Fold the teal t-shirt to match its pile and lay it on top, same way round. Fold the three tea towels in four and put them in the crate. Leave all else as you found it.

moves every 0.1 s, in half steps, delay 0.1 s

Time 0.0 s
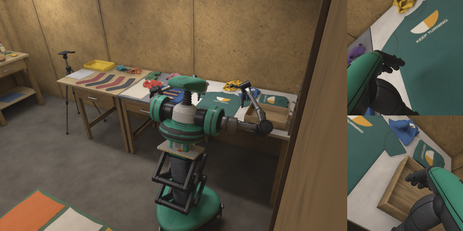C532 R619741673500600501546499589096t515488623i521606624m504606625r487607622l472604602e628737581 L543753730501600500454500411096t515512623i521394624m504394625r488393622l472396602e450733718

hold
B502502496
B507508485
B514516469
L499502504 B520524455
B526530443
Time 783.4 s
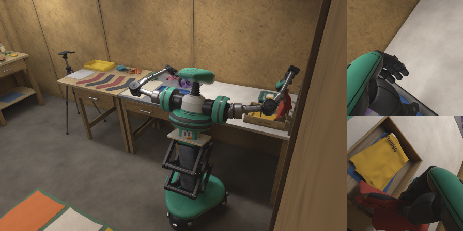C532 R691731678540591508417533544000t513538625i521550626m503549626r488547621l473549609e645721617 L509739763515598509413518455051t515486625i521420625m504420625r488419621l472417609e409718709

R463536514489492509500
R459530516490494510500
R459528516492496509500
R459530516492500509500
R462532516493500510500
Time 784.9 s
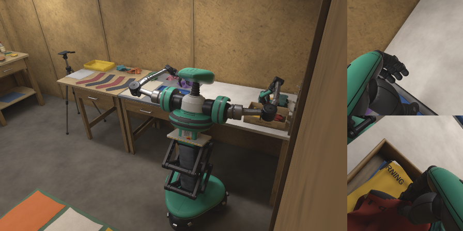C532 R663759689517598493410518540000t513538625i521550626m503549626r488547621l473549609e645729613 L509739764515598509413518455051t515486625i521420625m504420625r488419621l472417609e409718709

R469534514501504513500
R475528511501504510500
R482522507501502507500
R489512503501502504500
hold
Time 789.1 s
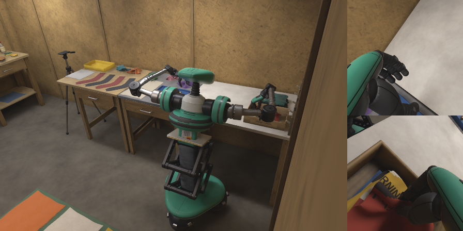C532 R650774696510599496405511530000t513538625i521550626m503549626r488547621l473549609e645731616 L509739763515598509413518455051t515486625i521420625m504420625r488419621l472417609e409718709

hold
hold
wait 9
R497500500499494501500
R496500501499490504500
R494500503500486506500
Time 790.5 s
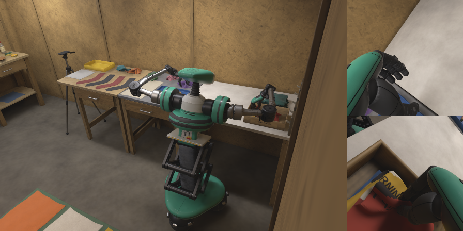C532 R650774696509599496404510527000t513538625i521550626m503549626r488547621l473549609e645732617 L509739763515598509413518455051t515486625i521420625m504420625r488419621l472417609e409718709

R496500501499486507500
R494502503497486506500
R494502503497488506500
hold
hold
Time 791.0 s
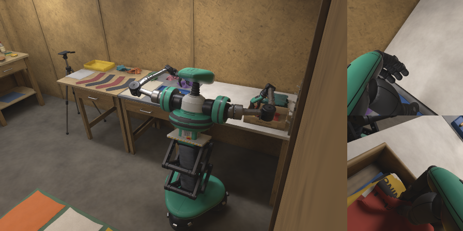C532 R649775697504600496402505517000t513538625i521550626m503549626r488547621l473549609e645733621 L509739764515598509413518455051t515486625i521420625m504420625r488419621l472417609e409718709

hold
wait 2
R500498500501502501500t505530486i499484493m502492495r500502501l499501501
R499498501501504504500t504515494i500497498m501502498r499508501l498507501
R497498500503506508500t502496499i501511500m501514501r500515501l499513501
R496498501506506511500t502489500i501515500m500516500r500517500l500515500
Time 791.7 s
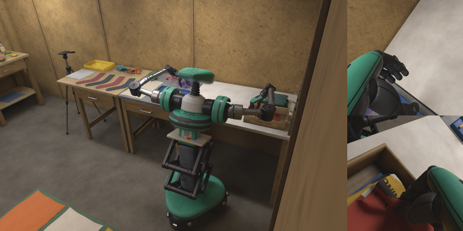C532 R648774697503600496402503518000t513539624i520552626m504552626r487551622l472553610e645733620 L509739764515598509413518455051t515486625i521420625m504420625r488419621l472417609e409718709

R496498501506508511500t502486501i500513499m500515500
R497498503504508513500t501490501i500510500m500507499l501506499
R499498501503506511500t500497500i500503500l501505500
R497500500501504507500m500499500r500501500
Rl500502500
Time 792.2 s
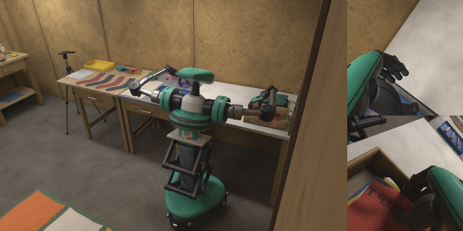C532 R647774698492600500403492524025t515527624i521567625m504567625r487566622l473568609e645733619 L509739764515598509413518455051t515486625i521420625m504420625r488419621l472417609e409718709

R499500499501502501500
hold
hold
hold
hold
R499484501
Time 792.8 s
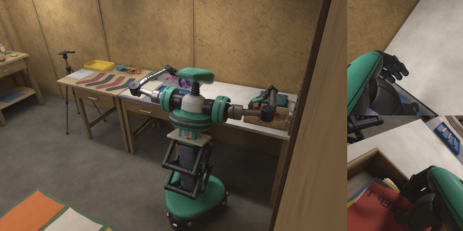C532 R647774697491600501404491525024t515527624i521567625m504566626r487567622l472569609e645733618 L509739764515598509413518455051t515486625i521420625m504420625r488419621l472417609e409718709

R499468501500502500500
R499450501501506499500
R497442500503508500500
R496442501503512500500
R493452504501518499500
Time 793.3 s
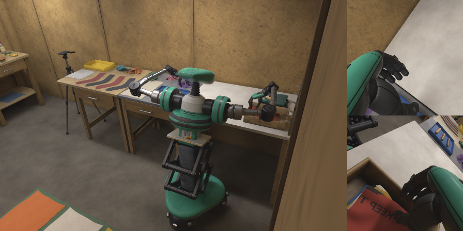C532 R646763698492600503405491530024t515527624i521567625m504566626r487567622l472569609e645731617 L509739763515598509413518455051t515486625i521420625m504420625r488419621l472417609e409718709

R490458507501524496500
R486462509501530496500
R482464510501534496500
R480468511500538497500
R482472513501538499500
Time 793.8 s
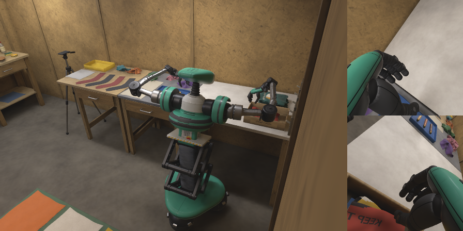C532 R643753700497600505416495554024t515527624i521567625m504566626r487567622l472569609e644729611 L509739763515598509413518455051t515486625i521420625m504420625r488419621l472417609e409718709

R483474514501536499500
R483476511501534499500
R482478513500534497500
R483480514501534499500
R483480514501532499500
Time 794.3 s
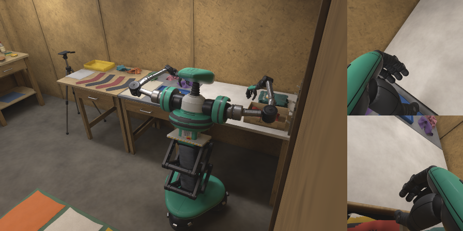C532 R638748704500600506437495578024t515527624i521567625m504566626r487567622l472569609e643727607 L509739763515598509413518455051t515486625i521420625m504420625r488419621l472417609e409718709

R483480514501532499500
R483482514500532500500
R483484514500532500500
R483486514500532500500
R484490513501526499500
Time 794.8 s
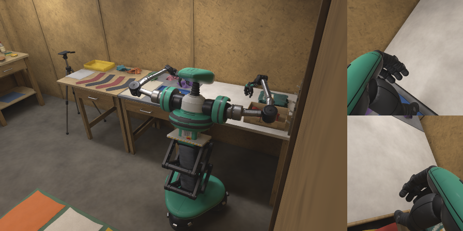C532 R634743708503600506462495592024t515527624i521567625m504566626r487567622l472569609e643726606 L509739764515598509413518455051t515486625i521420625m504420625r488419621l472417609e409718709

R487494510501518499500
R493496504500510500500
hold
hold
hold
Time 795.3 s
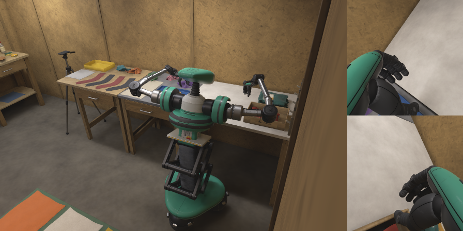C532 R633743709503600506470495595024t515527624i521567625m504566626r487567622l472569609e643726606 L509739764515598509413518455051t515486625i521420625m504420625r488419621l472417609e409718709

R511500494503506500500t500497500i500502500m500503500r500503500l500503500
R524502487506514500500
R540502477506522500500t500498500
R549504473508528500500
R555506470508532500500
R556510469508534500500e479498451
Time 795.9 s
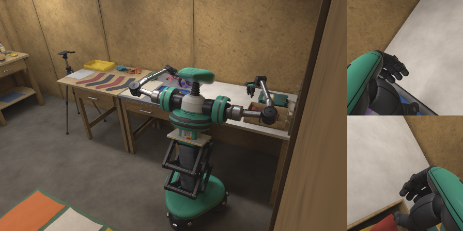C532 R641743705505599511486490599029t515525624i521569625m504569626r487570622l472571609e639725596 L509739764515598509413518455051t515486625i521420625m504420625r488419621l472417609e409718709

R558510470508534497500e479502456
R561510470508534497500
R562512469508532497500
R564518464508534497500
R564520464508534497500
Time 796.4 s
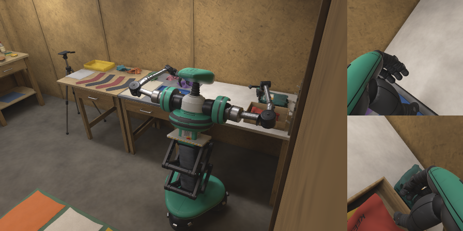C532 R657746698510598516515482597029t515525624i521569625m504569626r487570622l472571609e633724585 L509739764515598509413518455051t515486625i521420625m504420625r488419621l472417609e409718709

R565524466508534497500
R566528467508534497500
R566532467507532496500e482498476
R565534466507528496500e486502483
R565538469507526496500
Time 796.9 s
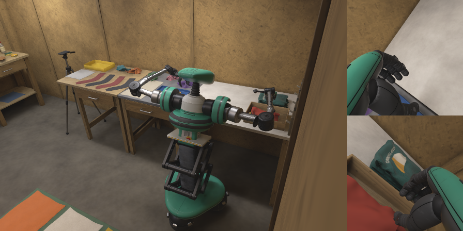C532 R674753689517597519542475587029t515525624i521569625m504569626r487570622l472571609e628723579 L509739764515598509413518455051t515486625i521420625m504420625r488419621l472417609e409718709

R564544470508524497500
R559548474507522499500
R549542479504516499500
R535532484503512497500
R520516491
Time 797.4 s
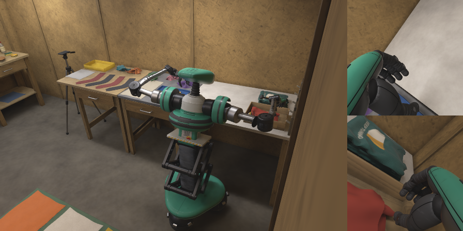C532 R689764683522595521556470577029t515525624i521569625m504569626r487570622l472571609e627723578 L509739764515598509413518455051t515486625i521420625m504420625r488419621l472417609e409718709

R506506497
hold
hold
R501504501506498500500t500495500i500505500m500505500r500505500l500505500
R504510504510496499500t500491500i500509500m500509500r500509500l500509500
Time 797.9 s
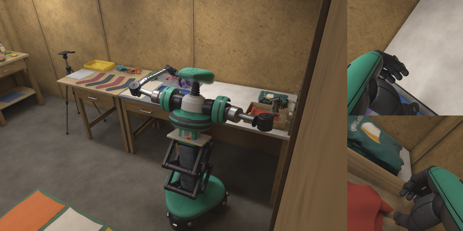C532 R690766683523595522557468576029t515525624i521569625m504569626r487570622l472571609e627723578 L509739764515598509413518455051t515486625i521420625m504420625r488419621l472417609e409718709

R507518504514494497500
R509524506517494494500
R507526504516496496500
R503526506511498497500
R501528504507498496500
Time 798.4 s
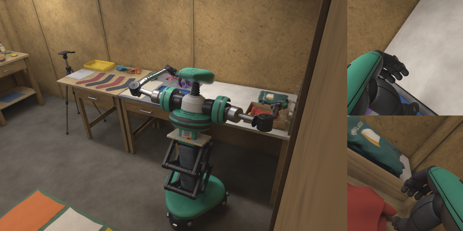C532 R692771685525591534553458574046t515516624i521577625m504578626r487578622l472580609e627724577 L509739763515598509413518455051t515486625i521420625m504420625r488419621l472417609e409718709

R501528504
R501524501503500497500
R500516500
R500510500
hold
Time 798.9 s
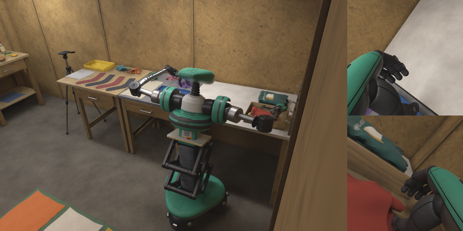C532 R692777685526589537552454572047t515516624i521577625m504578626r487579622l472580609e628726578 L509739764515598509413518455051t515486625i521420625m504420625r488419621l472417609e409718709

R500500500
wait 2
Rt500504500i500497500m500497500r500497500l500497500
Rt500506500i500495500m500494500r500495500l500495500
R500500500i500495500r500495500
Rt500505500i500495500m500494500r500494500l500495500
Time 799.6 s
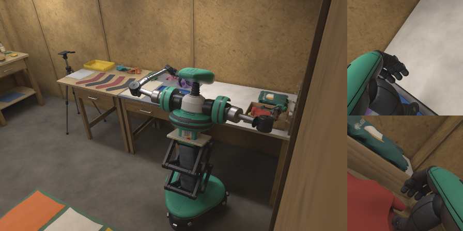C532 R692777685526589537552454572039t515520624i521574625m504574626r487575622l472577609e628726578 L509739764515598509413518455051t515486625i521420625m504420625r488419621l472417609e409718709

Rt500504500i500495500m500494500r500494500l500495500
Rt500504500i500495500m500494500r500494500l500495500
Rt500504500i500494500m500494500r500494500l500495500
Rt500504500i500494500m500494500r500494500l500495500
Rt500504500i500494500m500494500r500494500l500495500
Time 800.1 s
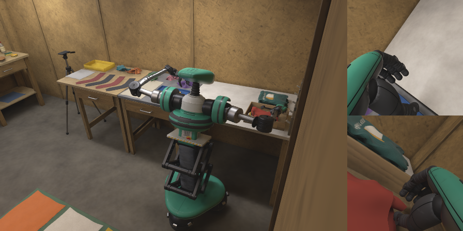C532 R692777685526589537552454572025t515526624i521566626m504565626r487566622l472569609e628726578 L509739764515598509413518455051t515486625i521420625m504420625r488419621l472417609e409718709

Rt500504500i500494500m500494500r500494500l500495500
Rt500504500i500494500m500494500r500494500l500495500
Rt500504500i500494500m500494500r500494500l500495500
Rt500505500i500494500m500494500r500494500l501495500
Rt500505500i500494500m500494500r500494499l501494500
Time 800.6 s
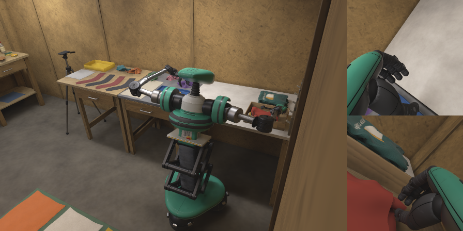C532 R692777685526589537552454572010t515532624i521557626m504556626r487557622l472562609e628726578 L509739764515598509413518455051t515486625i521420625m504420625r488419621l472417609e409718709

Rt500505500i500494500m500494500r500494499l500494500
Rt500505500i500493499m500494499r500494500l500495500
Rt500505500i500493498m500495499r500495500l500495500
Rt500506499r500496500l500494500
Rt500508500
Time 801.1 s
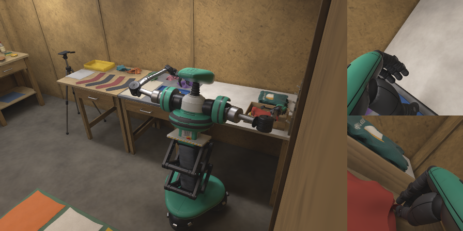C532 R692777685526589537552454572000t515536625i521550626m504549626r487548622l472554609e628726578 L509739764515598509413518455051t515486625i521420625m504420625r488419621l472417609e409718709

Rt501510497i499495498m501497499l500496500
Rt502522492i498488495m501494497
Rt504532485i498481492m501490495
Rt505535483i498480491
Rm501491495
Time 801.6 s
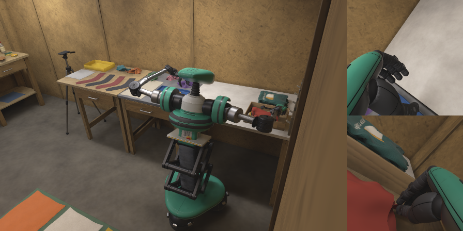C532 R692777685526589537552454572000t513538625i520550625m503546625r487547622l472549610e628726578 L509739764515598509413518455051t515486625i521420625m504420625r488419621l472417609e409718709

R500500500
Rt506525487
R499502501
hold
hold
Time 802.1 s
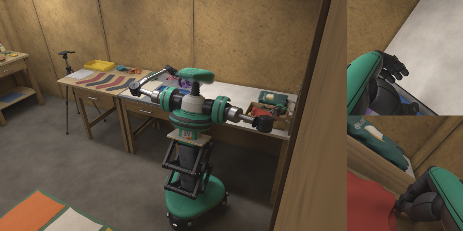C532 R692777686526589537552454572000t512547622i521544624m502546625r487547622l472549610e628726578 L509739764515598509413518455051t515486625i521420625m504420625r488419621l472417609e409718709

R500500500
hold
hold
R500500500
hold
R501502501
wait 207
R500502503
R501506504
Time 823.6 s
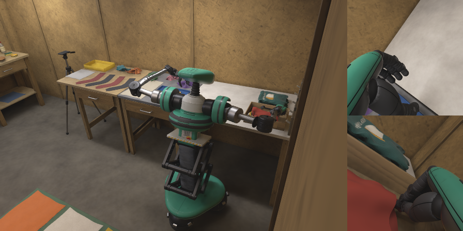C532 R692778686526589537552454572000t512547622i521544624m502546625r487547622l472549610e628726578 L509739764515598509413518455051t515486625i521420625m504420625r488419621l472417609e409718709

R503508508
R504508510
R506506514
R506504514
R509502514
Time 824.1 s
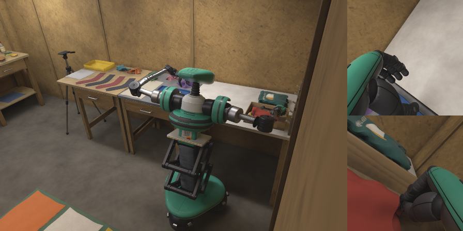C532 R693780689526589537552454573000t512547622i521544624m502546625r487547622l472549610e630727581 L509739763515598509413518455051t515486625i521420625m504420625r488419621l472417609e409718709

R509502514
R507500513
R506500508
R503498506
hold
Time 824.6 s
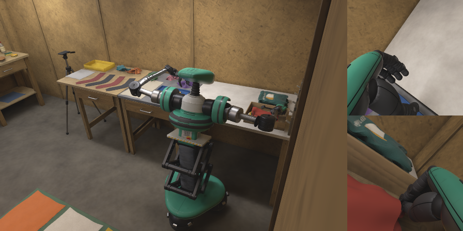C532 R695780692526589537552454573000t512547622i521544624m502546625r487547622l472549610e632728583 L509739764515598509413518455051t515486625i521420625m504420625r488419621l472417609e409718709

hold
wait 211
R501500501
R501500504
R503500506
R503500508
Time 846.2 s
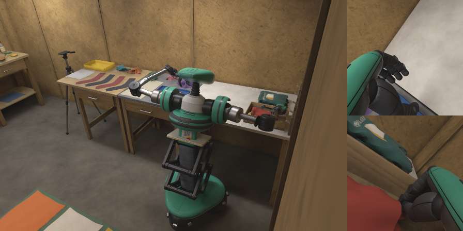C532 R695780692526589537552454573000t512547622i521544624m502546625r487547622l472549609e633728584 L509739763515598509413518455051t515486625i521420625m504420625r488419621l472417609e409718709

R504498510
R506498511
R506500511
R506500511
R506500511t502494502i501505502m501504501r500504500l500502500
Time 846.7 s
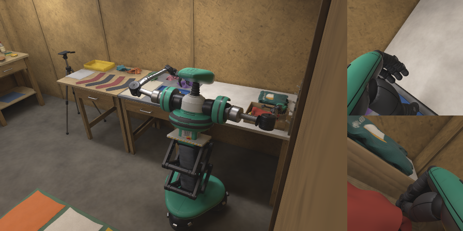C532 R696780695526589537552454573000t512547622i521544624m502546625r487547622l472549610e634728586 L509739764515598509413518455051t515486625i521420625m504420625r488419621l472417609e409718709

R506500508i501506502m501505501l500504500
R503500506i501506502
Rt501495501i501503501
R501498501t501496500
Rt500496500m499502500
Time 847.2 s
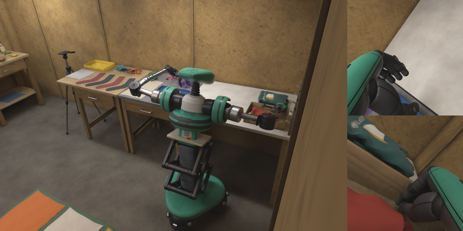C532 R697780697527589537552454572000t513545623i522549625m503550626r487551622l472552609e635728588 L509739764515598509413518455051t515486625i521420625m504420625r488419621l472417609e409718709

Rt500498500i501501500m499501500
Rt500499500
R499494499499500501500t500497500i501504501m499503500r500503500l500504500
R499488499497498500500t500489501i501513502m499511501r500511501l500507500
R499480496494496500500t500482501i501519502m500516501r500515501l500515500
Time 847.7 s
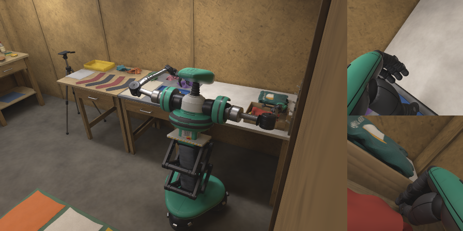C532 R697780697526589536552455573000t512542622i523549625m502553626r487552621l472554609e635728588 L509739764515598509413518455051t515486625i521420625m504420625r488419621l472417609e409718709

R497474492492494500500t501483501i501515500m501513500r501511500l500514500
R497474489490494499500t501490501i500513500m501509500r500508499
R496476487489494497500i499508499m500506499r500505499l501506500
R496480484489494497500t501499500i498504499m501503499
R497482483489492497500t501500500
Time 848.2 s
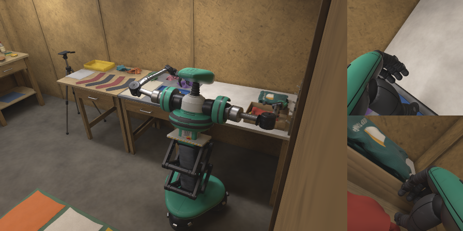C532 R697774694526592530548461579030t513524624i523570627m503569626r487568621l472570610e634726586 L509739763515598509413518455051t515486625i521420625m504420625r488419621l472417609e409718709

R497486480487492496500m501500500
R497488477486492494500t501501500i499499499m501499500
R496492479487492496500i499499500
R497494483489494497500
R497496489
